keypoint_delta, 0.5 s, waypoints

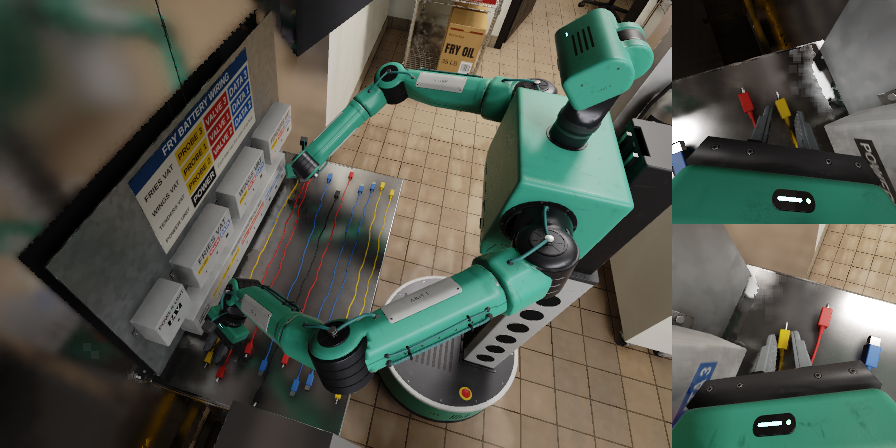R -81 1027 1016, -14 78 60, 97 0 23, 22. L -268 1028 349, -43 79 -43, -70 0 71, 33. Base. Camera 1043, 4 79 61, 100 -5 0

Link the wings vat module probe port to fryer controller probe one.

R499503501522500504479500494 L499500496500500500500500500
